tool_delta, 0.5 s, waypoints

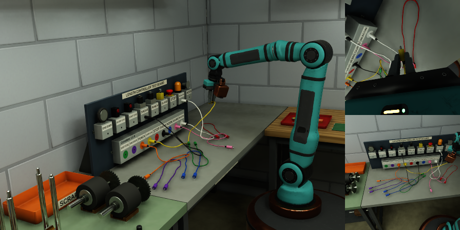R 198 478 2159, -15 98 12, 92 9 39, 14. Camera 668, -1 25 97, 100 5 0

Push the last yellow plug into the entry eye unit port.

R423397409500508485487
